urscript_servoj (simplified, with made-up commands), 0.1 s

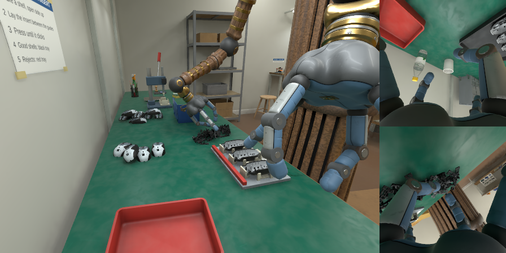R joints -93 -30 61 81 49 -105 -150, 288 -287 62, -66 9 -74, -74 10 67, 23, tips 0 -21 179, 146 0 157, 0 21 179, -146 0 158. L joints 10 -20 17 126 3 -80 -25, 441 472 248, 38 24 -89, -92 6 -38, 72, tips 0 46 179, 146 0 158, 0 -46 179, -146 0 158. Torso joints 628. Camera 651 644 401, -23 -91 -35, -97 25 -1
right: servoj([-1.6192, -0.5226, 1.0697, 1.4222, 0.8598, -1.8300, -2.6151])
right: rq_move(225)
right: set_thumb([0.000, -0.021, 0.179])
right: set_index([0.146, 0.000, 0.157])
right: set_middle([0.000, 0.021, 0.179])
right: set_ring([-0.146, 0.000, 0.158])
left: servoj([0.1712, -0.3558, 0.3034, 2.2023, 0.0514, -1.3937, -0.4417])
left: rq_move(161)
left: set_thumb([0.000, 0.046, 0.179])
left: set_index([0.146, 0.000, 0.158])
left: set_middle([0.000, -0.046, 0.179])
left: set_ring([-0.146, 0.000, 0.158])
set_torso([0.628])

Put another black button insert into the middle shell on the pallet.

right: servoj([-1.6070, -0.5165, 1.0393, 1.4063, 0.8493, -1.8057, -2.6168])
right: set_thumb([0.000, -0.022, 0.179])
right: set_middle([0.000, 0.022, 0.178])
right: set_ring([-0.146, 0.000, 0.157])
left: set_thumb([0.000, 0.045, 0.179])
left: set_index([0.145, 0.000, 0.158])
left: set_middle([0.000, -0.046, 0.178])
